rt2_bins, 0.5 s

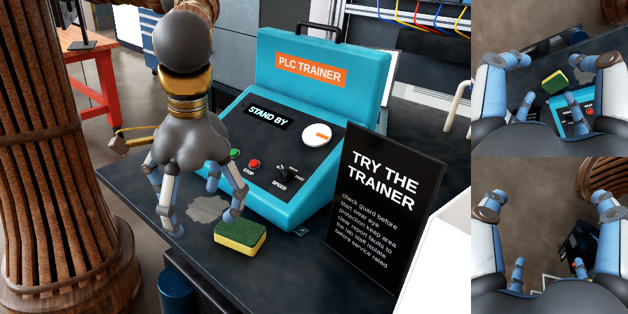R 574 -365 302, 0 0 -100, 0 100 0, 195, tips 0 -110 179, 109 0 179, 0 109 179, -109 0 179. L 854 390 142, 0 0 -100, -71 -70 0, 107, tips 0 63 179, 62 0 179, 0 -63 179, -63 0 179. Camera 1338 266 546, -79 33 -53, 38 92 0

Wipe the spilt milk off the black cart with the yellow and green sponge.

0 128 128 128 128 128 128 0 128 128 128 128 128 128 128 128 128 128 128 128 130 114 133 128 128 128 116 128 128 128 128 128 128 128 128 128 128 128 128
